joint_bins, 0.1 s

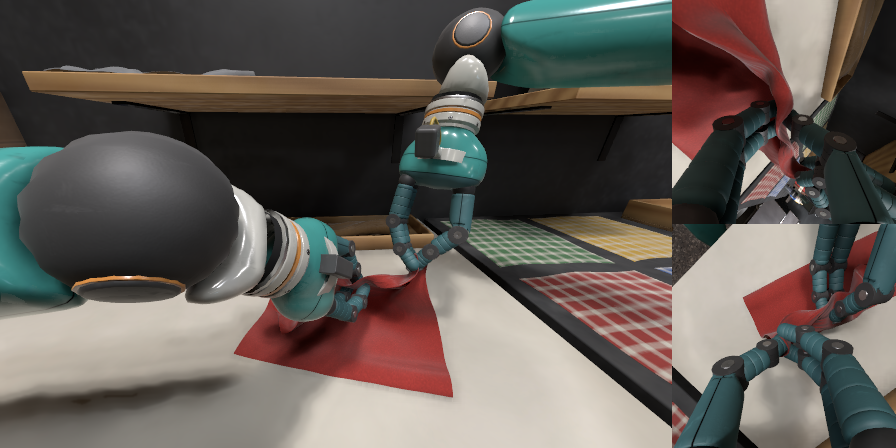R joints 76 53 -61 96 101 -89 6, 427 -127 110, -25 22 -94, 63 78 2, 0, tips 0 -2 145, 12 2 147, -12 4 147. L joints 58 37 -67 121 18 -64 -107, 441 -53 68, 59 -51 -63, 64 -18 75, 0, tips 0 5 147, 12 -5 148, -12 -6 147. Torso joints 478. Base. Head -5 22. Camera 200 -8 250, 92 -8 -38, -9 -100 0

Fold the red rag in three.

126 129 128 127 127 131 126 0 128 128 128 128 128 128 128 128 128 128 128 128 128 128 128 128 0 128 128 128 128 128 128 128 128 128 128 128 128 128 128 128
